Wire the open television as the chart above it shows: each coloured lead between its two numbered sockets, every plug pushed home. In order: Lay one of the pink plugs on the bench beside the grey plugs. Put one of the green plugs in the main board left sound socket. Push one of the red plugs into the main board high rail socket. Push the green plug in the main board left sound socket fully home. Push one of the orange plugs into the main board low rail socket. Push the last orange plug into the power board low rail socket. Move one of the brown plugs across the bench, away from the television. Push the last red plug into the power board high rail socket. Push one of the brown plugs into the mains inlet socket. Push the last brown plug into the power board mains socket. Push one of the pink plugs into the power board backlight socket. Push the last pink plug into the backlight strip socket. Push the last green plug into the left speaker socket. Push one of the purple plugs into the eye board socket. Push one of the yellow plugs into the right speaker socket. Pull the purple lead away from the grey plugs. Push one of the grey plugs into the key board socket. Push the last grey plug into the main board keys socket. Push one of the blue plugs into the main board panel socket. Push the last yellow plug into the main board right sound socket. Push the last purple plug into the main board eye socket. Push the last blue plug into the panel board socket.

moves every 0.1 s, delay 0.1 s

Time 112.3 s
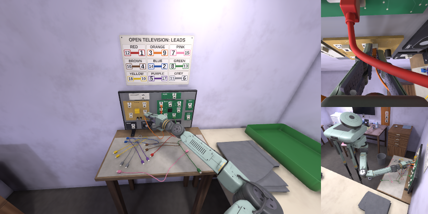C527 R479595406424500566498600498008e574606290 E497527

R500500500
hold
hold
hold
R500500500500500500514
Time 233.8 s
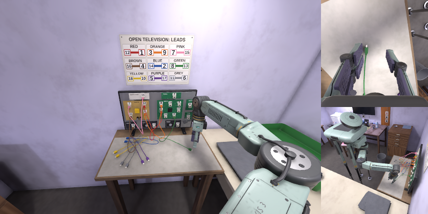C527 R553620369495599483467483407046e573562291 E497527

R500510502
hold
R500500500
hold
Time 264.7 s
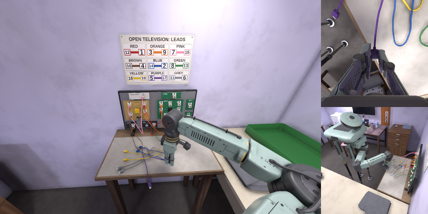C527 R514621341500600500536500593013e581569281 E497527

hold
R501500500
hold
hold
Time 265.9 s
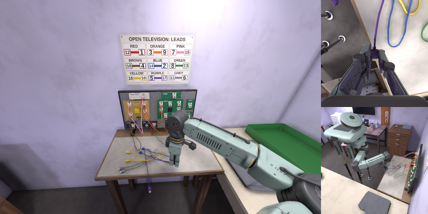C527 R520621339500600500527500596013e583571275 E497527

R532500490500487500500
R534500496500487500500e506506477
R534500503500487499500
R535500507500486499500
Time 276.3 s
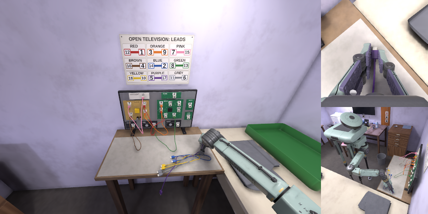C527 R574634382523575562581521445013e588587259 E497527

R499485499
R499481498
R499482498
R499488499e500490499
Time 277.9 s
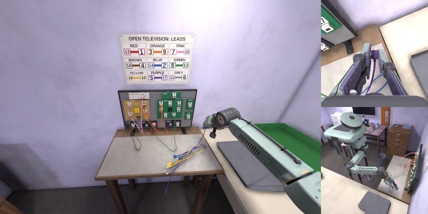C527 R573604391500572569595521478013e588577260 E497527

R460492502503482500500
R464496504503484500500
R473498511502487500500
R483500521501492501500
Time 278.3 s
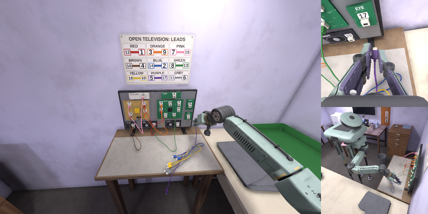C527 R557601393484570570598520503013e587580264 E497527

R491501526500496501500e493501525
R496501522e494498519
R499500514e496496511
Re498499505
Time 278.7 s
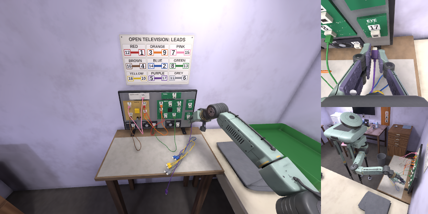C527 R554602402479569569597521508013e585581273 E497527

R500499502
hold
hold
hold
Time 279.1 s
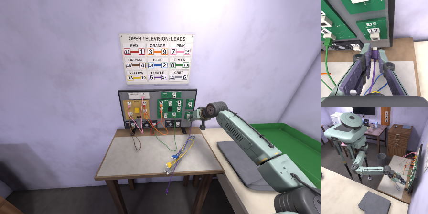C527 R554601403479569569597521508013e584580275 E497527

hold
hold
hold
R500500504501499500500
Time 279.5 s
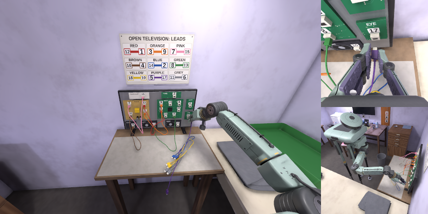C527 R554601403479569569597521508013e584580275 E497527

R499501507
R499501508
R499500508
R500499507
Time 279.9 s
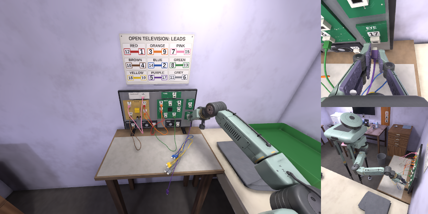C527 R553601406479569569597521509013e584581277 E497527

R500500506
R500500505
R499500504
R499500503
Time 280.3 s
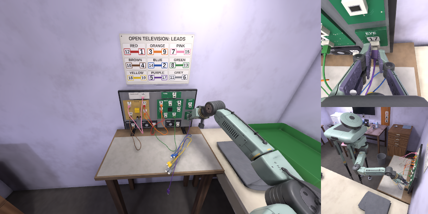C527 R553601408479569569597521509013e583581279 E497527

R500500503
hold
R500500502
hold
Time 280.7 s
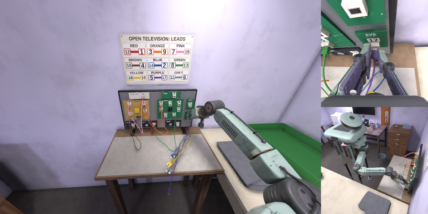C527 R553601409479569569597521509013e582581280 E497527

hold
R500500502
R500500503
R500501504502500500500
R499501505503501500500
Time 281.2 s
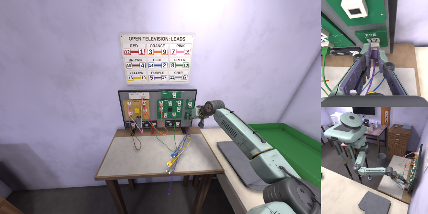C527 R553601409479569569597521509013e582581281 E497527

R499501506504501500500
R499501506
R500501507
R499501508
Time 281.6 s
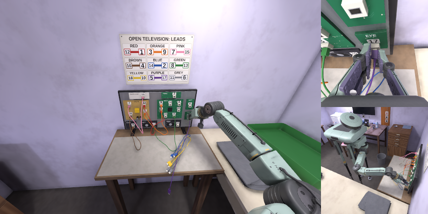C527 R553601410479567571597520509013e582582280 E497527

R499501508
R499501508502500500500
R499501509
R499502509
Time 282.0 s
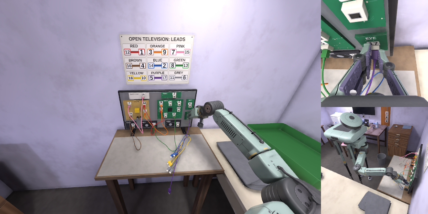C527 R553601411479567571597520509013e582582282 E497527

R499503509
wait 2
R499503508
hold
R499503507e499499503
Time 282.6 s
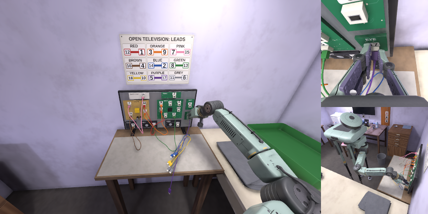C527 R553601412479567571597520509013e582582282 E497527

R499502506500500500500
R499502505
R499502504
R499502503
hold
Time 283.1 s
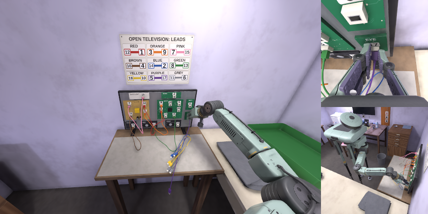C527 R553601411479568571597520510013e582581282 E497527

hold
R500501501
hold
hold
hold
R500500500
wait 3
R500500500500500500510
R500500500500500500509
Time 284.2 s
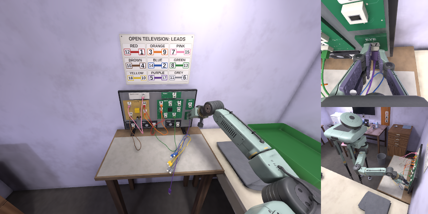C527 R553601411479567571597520510013e582581281 E497527

hold
hold
R500500499500500500540
R500500496500500500540
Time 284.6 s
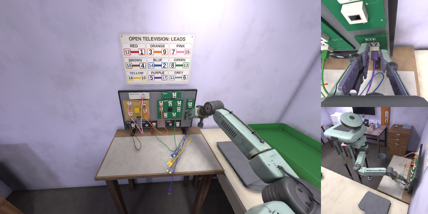C527 R553601411479567571597520510022e582581281 E497527

R501499490500500500540
R502496477500500500540
R502494464499500500540e511499470
R501494455498501500540e512494461
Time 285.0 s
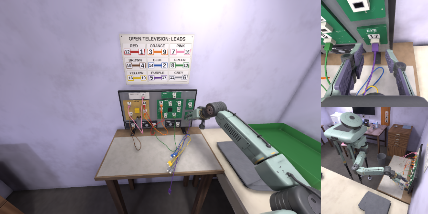C527 R554600404479567571598520509048e584582276 E497527

R497496451496502499538e510491461
R488500450490504497500e505479471
R479505453483507496500e499465486
R471510456477510495500e493457503
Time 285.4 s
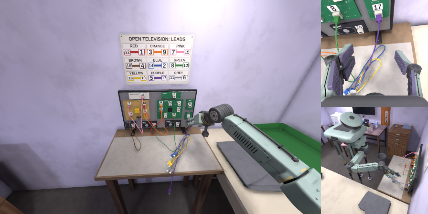C527 R550599383485574565598518502083e588577261 E497527

R467514460473512496500e487455518
R463518463471514497500e482457530
R462521466470515498500e480466537
R462522470471514500500e480481542
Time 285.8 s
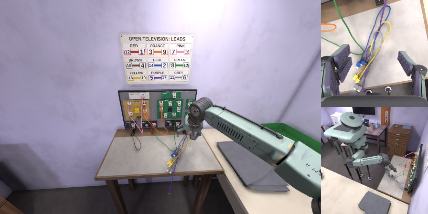C527 R537605367499594535597509479090e583559266 E497527

R465521475474513501500e484503544
R473517482480511501500e489511535
R483511489488507501500e493506520
R492505494494503501500
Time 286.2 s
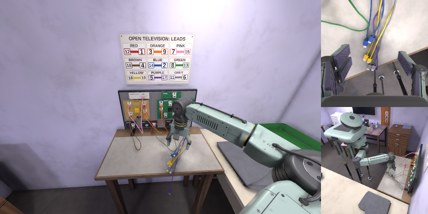C527 R524613358501600504592500461090e577557281 E497527

R497502498
hold
hold
R499500500500495500460
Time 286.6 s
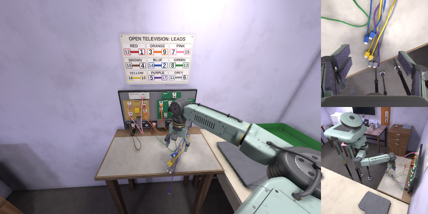C527 R523614357500600501591500459090e576558284 E497527

R499501500500488500460
R497503499500477500460
R496504498500469500460e502511503
R495505498500463500461e501510504
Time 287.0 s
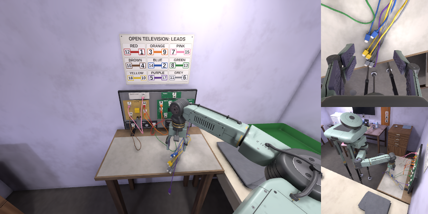C527 R522615357500600501598500482070e576560285 E497527

R495505498500461500500e501511504
R495506497500459500500e502511502
R495505497500459500500e502512502
R495505496500459500500e502512502
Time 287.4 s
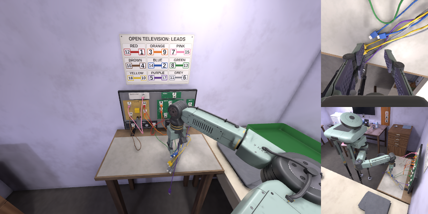C527 R520617355500600500592500539036e577565286 E497527

R496505496500459500500e502511501
R496505495500460500500e501511502
R496505495500459500500e501512502
R497505495500460500500e501510501
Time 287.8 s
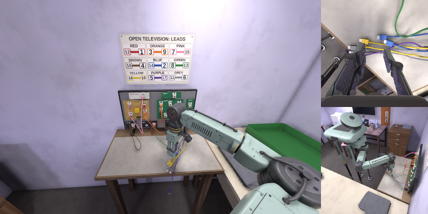C527 R518619354500600500554500584036e578570287 E497527

R497506495500459500500e501511501
R497505495500460500500e501511501
R498505494500459500500e501509500
R499505494500460500500e502508498
